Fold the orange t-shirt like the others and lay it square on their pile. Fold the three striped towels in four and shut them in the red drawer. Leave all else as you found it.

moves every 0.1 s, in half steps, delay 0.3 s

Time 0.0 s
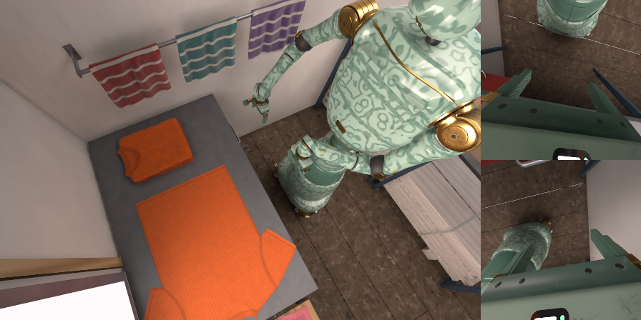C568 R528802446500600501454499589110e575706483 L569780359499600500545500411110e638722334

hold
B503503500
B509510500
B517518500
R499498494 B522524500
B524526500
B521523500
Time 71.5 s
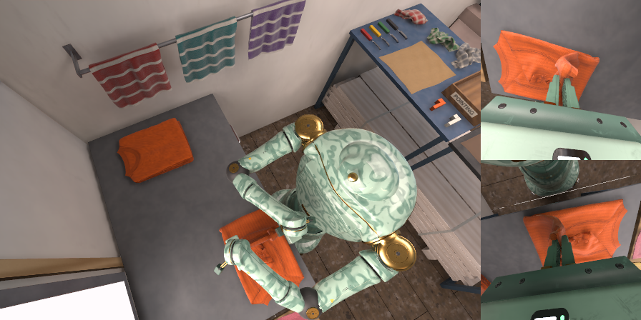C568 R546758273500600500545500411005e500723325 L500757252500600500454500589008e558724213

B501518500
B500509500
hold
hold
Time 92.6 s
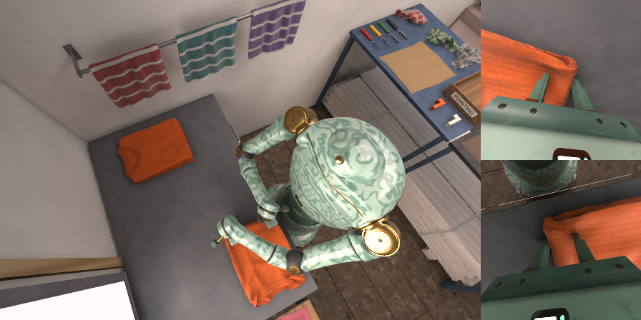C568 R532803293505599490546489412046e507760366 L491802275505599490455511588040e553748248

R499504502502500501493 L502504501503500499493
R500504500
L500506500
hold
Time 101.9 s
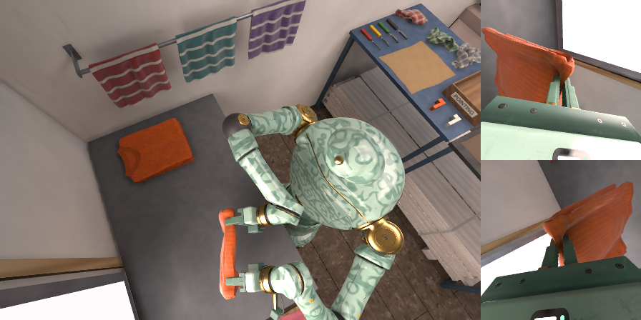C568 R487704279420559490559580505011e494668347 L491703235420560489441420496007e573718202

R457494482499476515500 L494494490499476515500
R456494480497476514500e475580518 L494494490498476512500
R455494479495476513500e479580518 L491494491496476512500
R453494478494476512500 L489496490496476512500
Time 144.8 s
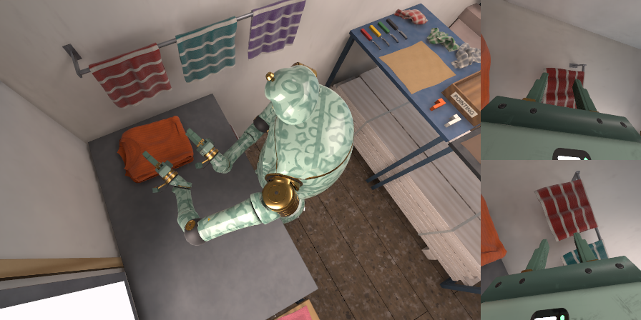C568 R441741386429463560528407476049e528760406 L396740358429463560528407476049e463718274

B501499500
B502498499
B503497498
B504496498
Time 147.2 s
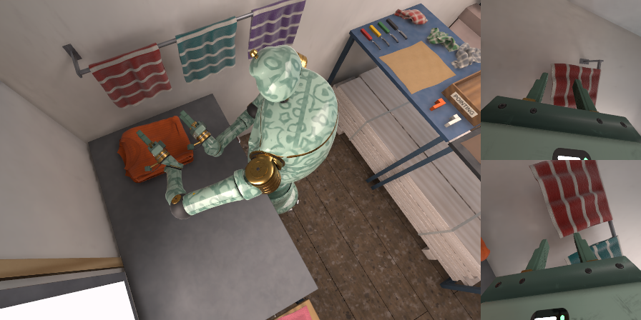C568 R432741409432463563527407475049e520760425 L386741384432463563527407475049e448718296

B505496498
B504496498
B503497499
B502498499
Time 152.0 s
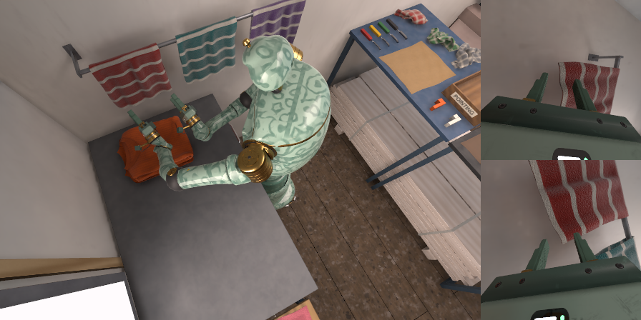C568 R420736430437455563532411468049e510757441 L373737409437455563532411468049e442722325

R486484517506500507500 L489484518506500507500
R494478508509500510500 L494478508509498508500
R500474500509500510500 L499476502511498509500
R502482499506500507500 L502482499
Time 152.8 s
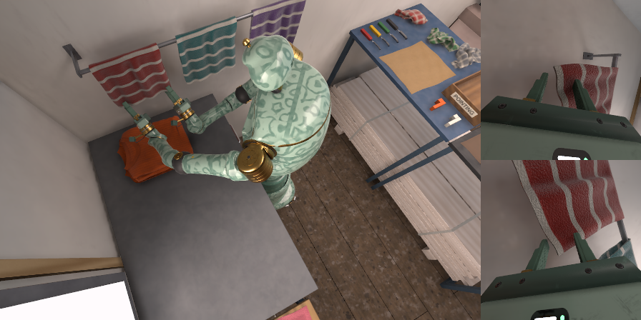C568 R415729435442443558541418460049e506754445 L368730415441443557540418460049e444725339

hold
R502498499500500500492 L500498500500500500492
hold
R500500500500500500492
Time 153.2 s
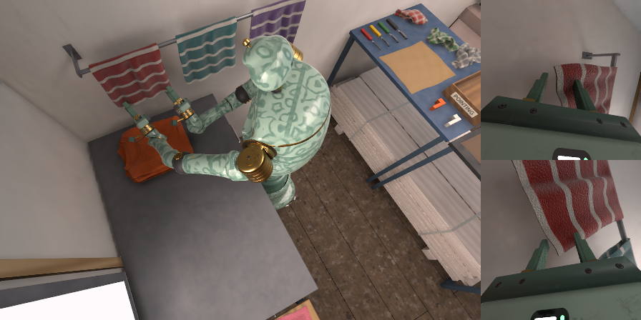C568 R415729435442443558541418460049e506754445 L368730415442442557541418460049e445725340

L502498499500500500492
R502498499500500500492
R502498499 L500500500500500500492
R500498500500500500492
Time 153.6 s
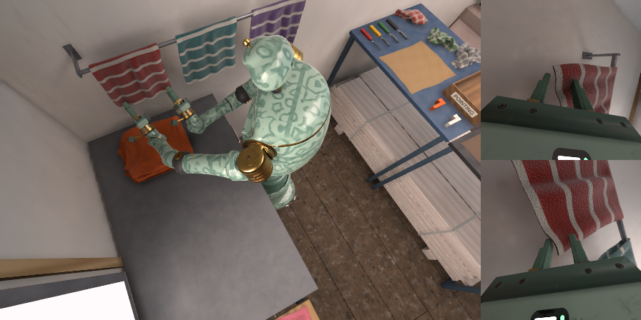C568 R415729435442443558540418460033e506754445 L368730415442442557541418460033e445725340

R500498500 L502500501500500500492
R502500499500500500492 L502498499
R502500499 L501498498500500500492
R502498499500500500497 L500498500
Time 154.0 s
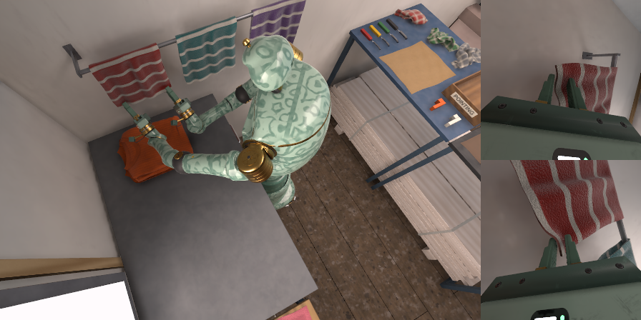C568 R415729435442443558540418460017e506754445 L368730415442442557541418460017e445725340

R500498500 L500498500500500500497
R500500500500500500497
L502500499500500500497
hold
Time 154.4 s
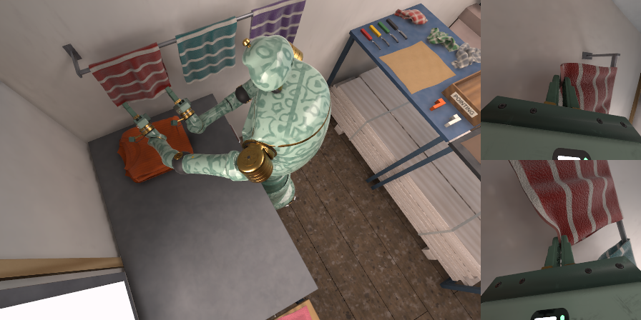C568 R415729435442443558540418460004e506754445 L368730415442443557541418460004e445725340

hold
L500498500
hold
hold
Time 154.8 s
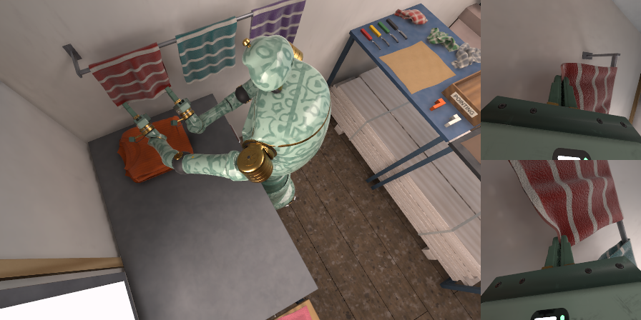C568 R415729435442443558540418460003e506754445 L368730415442443557541418460003e445725340

hold
B495501500
B482503500
B469504501
B464505501
B471504500
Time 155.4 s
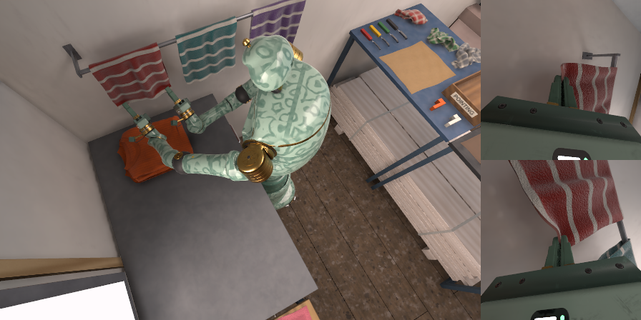C568 R416729435442443558540418460003e508754444 L369731414442443558541418460003e448725338

B486502500
R491504505500500500500
hold
hold
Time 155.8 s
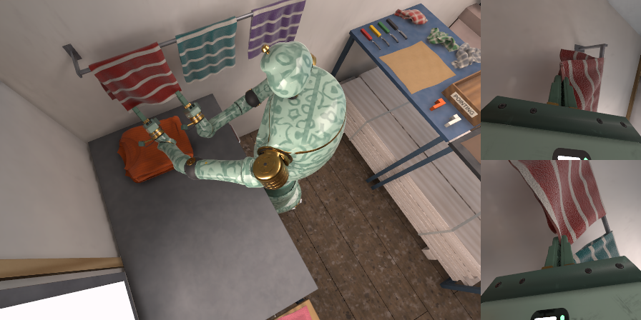C568 R430728428442443558541418460003e519754439 L383729408442442557541418460003e458725333

hold
hold
hold
hold
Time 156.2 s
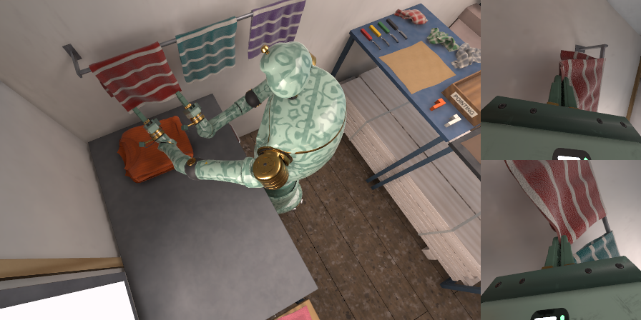C568 R428729429442443558541418460003e519754439 L381730408442442557541418460003e458725333

hold
hold
hold
hold
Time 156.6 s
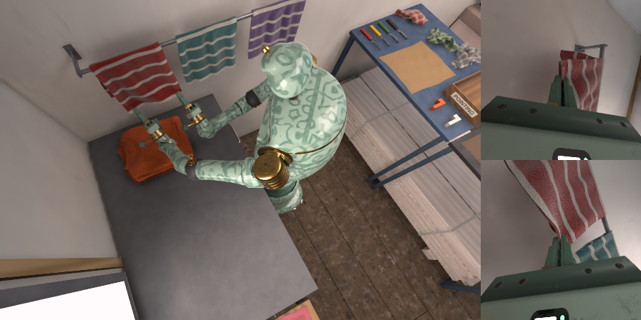C568 R428729429442443558541418460003e519754439 L381730408442443557541418460003e458725333

hold
hold
hold
hold
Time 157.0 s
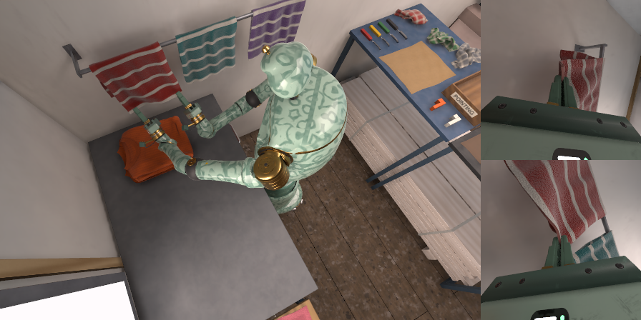C568 R428729429442443558541418460003e519754439 L381730408442443557541418460003e458725333

hold
hold
hold
hold
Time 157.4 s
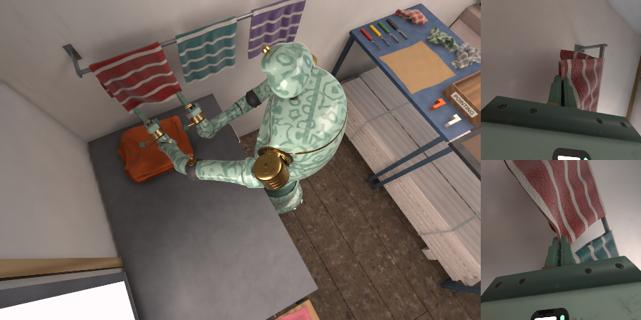C568 R428729429442443558541418460003e519754439 L381730408442443557541418460003e458725333

hold
R506498500497490497500 L506498492497502497500
R510496499495480491500 L512494484494502493500
R512490498495476489500 L515488479491502492500
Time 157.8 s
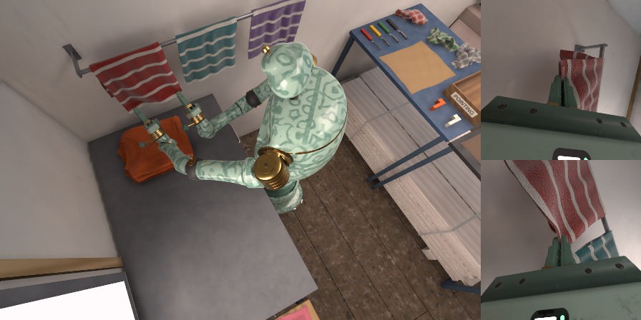C568 R428729429442443558541418460003e519754439 L381730408442443557541418460003e458725333

R511486497495476489500 L517484480489504493500
R512482498495476489500 L513478481489504493500
R510478497495476489500 L512476484491504492500
R510474497495476489500 L512470486491504490500
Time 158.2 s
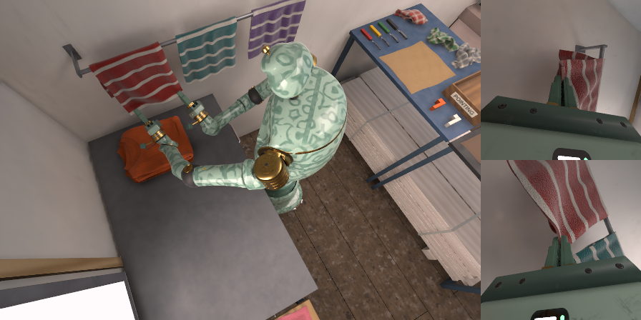C568 R430727429431449551540414469003e524756448 L384729405439448561536414463003e454720320

R510470497495476491500 L511466488491504490500
R510466497495476489500 L509464489491504492500
R507466496495476489500 L509464489491504492500
R507464496493476490500 L508460491491504492500
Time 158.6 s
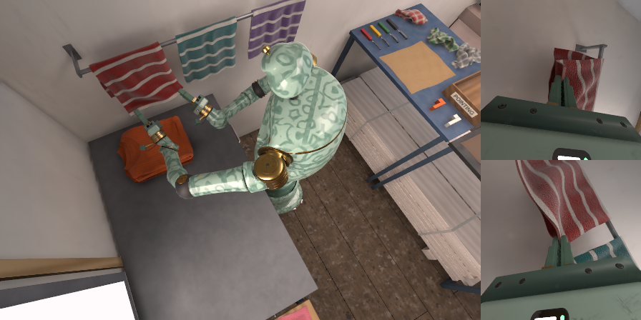C568 R432723428419457539537410479003e527755458 L386723402438457566530410469003e452712309

R507462496493478490500e497480539 L507458494491504492500e495450470
R507458496495482489500 L505454496489502491500
R506454498496488487500 L503452497489502491500
R506442498496494487500 L503442497489502491500
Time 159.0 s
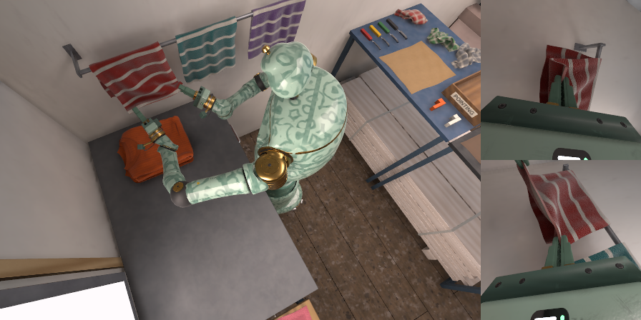C568 R433716427410466526533406490003e528752467 L388716399438465570523406474003e451703301

R506434498495498485500 L503434497488500489500
R506426500497500484500e454480480 L503426497488498489500e505426482
R506420500497500484500e446476474 L504420499488500489500e508416485
R504416501497500484500e440474461 L502416499486500489500e511414488
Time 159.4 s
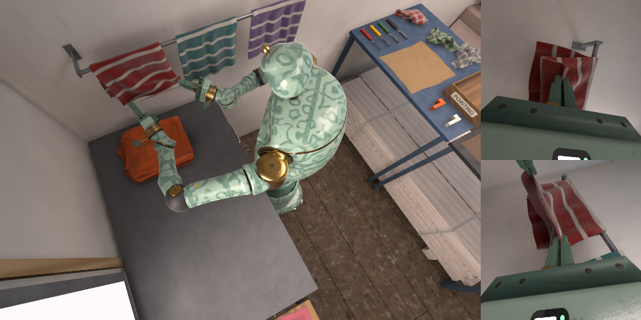C568 R434702426405477520522403496003e524749467 L389702399436477573515403483003e451691296

R504418499495502485500e436470448 L502416499486500489500e517414493
R503422497495506485500 L500420500488500489500e519416501
R503422497495508485500 L501422502488502489500e525412505
R504424499495512485500 L498426501486502489500e529410512
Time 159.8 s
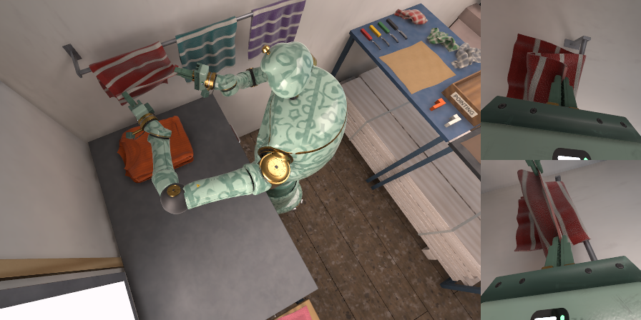C568 R435687427403487520512401497003e511743460 L389687399435487575509401491003e453674293

R504426499495514485500 L498426501486502489500
R506426498495514485500 L499424502488502489500
R506428498495514485500e454424424 L499426502488502489500
R504428499495514485500e459412446 L499426502486502489500
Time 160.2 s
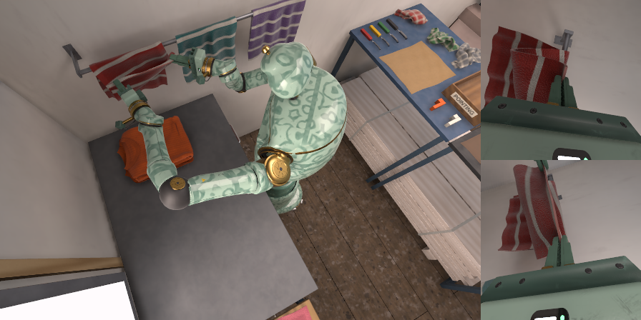C568 R435671426404499527501400500003e497733441 L389671399435499576501400500003e459655295

R504432499496514487500e465412460 L499430502487502491500
R504456499498508492500e480444475 L500454500492500494500
R503484497e493482492
hold
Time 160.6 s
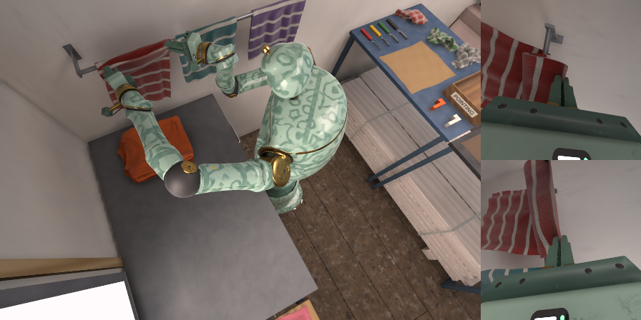C568 R436655426408512536489401504003e488715428 L389655399437511577493401509003e468639301

hold
hold
B498502500
B493506500
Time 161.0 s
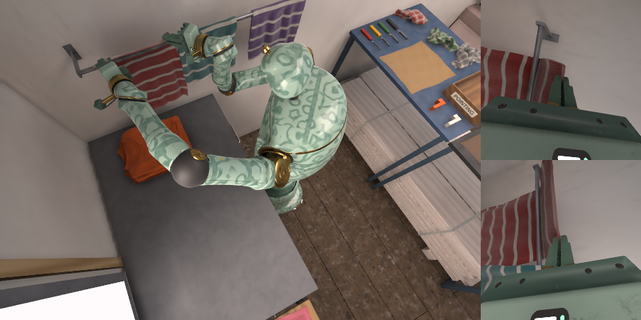C568 R436652425409514538487401505003e487713427 L389652399438514577491401511003e470637302

L501498498 B488511500
B483515500
B478519500
R504498499 B473523500
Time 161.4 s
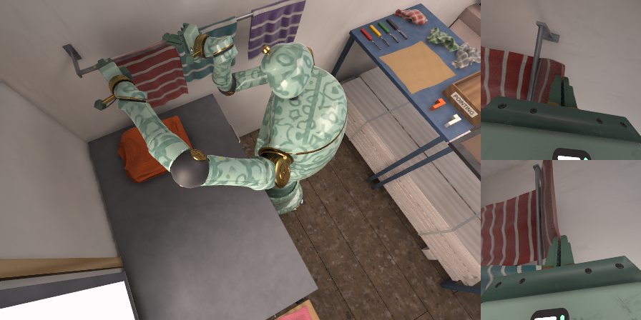C568 R437652424409514538487401506003e489713424 L390652398438514577491401511003e472637299

B470526500
B467528500
B465530500
B463532500
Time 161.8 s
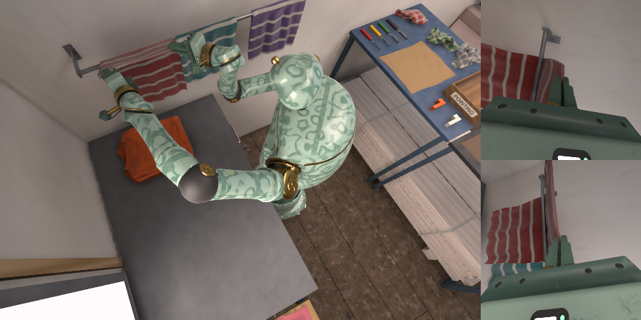C568 R444652412409514538487401505003e497713412 L397652386438514577491401511003e480637287

B462533500
B462533500
B463532501
B464530501
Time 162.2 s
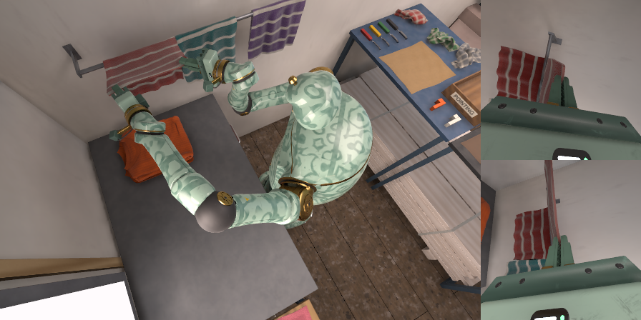C568 R455652395409514538487401505003e508713394 L408652369438514577491401511003e491637270

B466529500
B470526500
B473523500
B477520500
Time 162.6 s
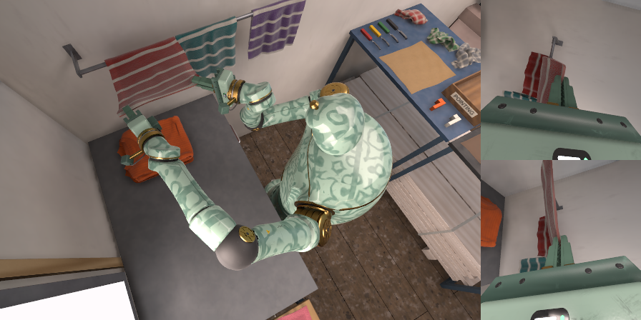C568 R466652377409514538487401505003e519713377 L419652351437514577491401511003e502637252

B482516500
B487511500
B492507500
hold
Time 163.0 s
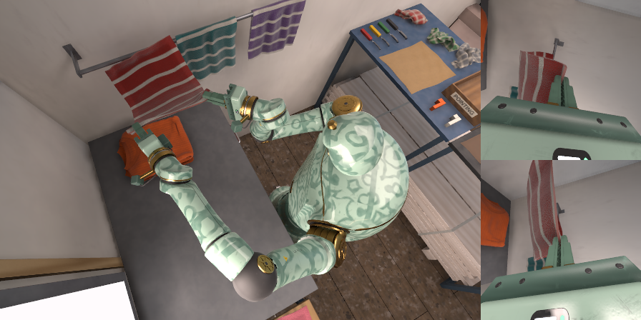C568 R474652364409514538488401505003e526713365 L427652338437514577491401511003e509637241

hold
hold
hold
hold
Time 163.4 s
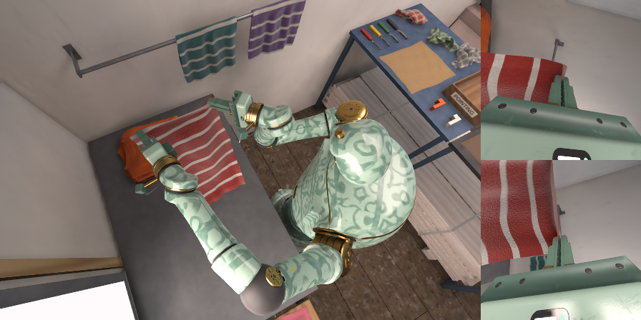C568 R476652361409514538487401505003e527713363 L429652335437514577491401511003e510637239

hold
hold
hold
hold
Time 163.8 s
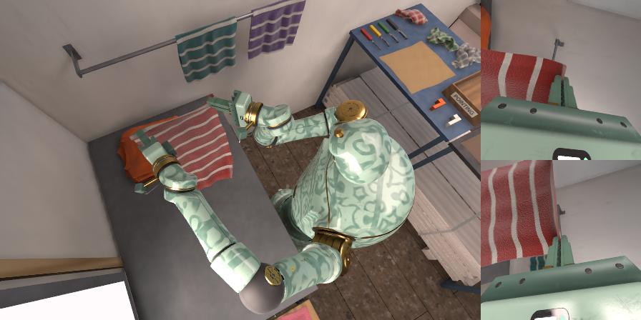C568 R476652361409514538487401505003e527713363 L429652335437514577491401511003e510637239

hold
hold
hold
hold
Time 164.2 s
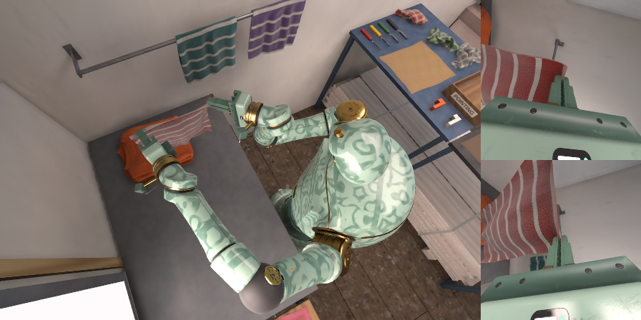C568 R476652362409514538487401505003e527713363 L429652335437514577491401511003e510637239

hold
hold
hold
hold
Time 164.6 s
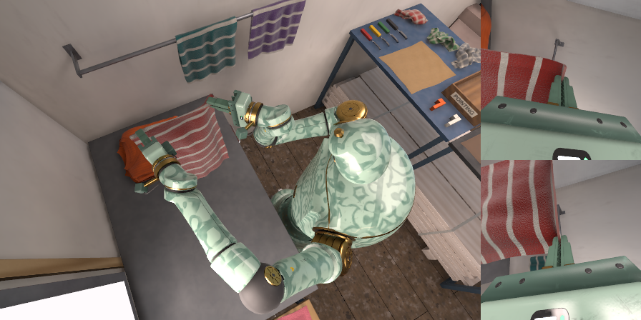C568 R476652362409514538487401505003e527713363 L429652335437514577491401511003e510637239

hold
hold
hold
hold
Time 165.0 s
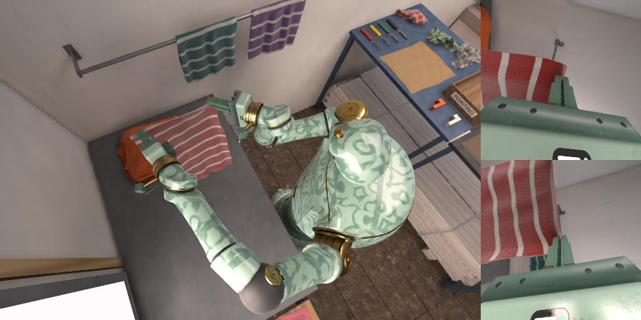C568 R476652362409514538487401505003e527713363 L429652335437514577491401511003e510637239

hold
hold
hold
hold
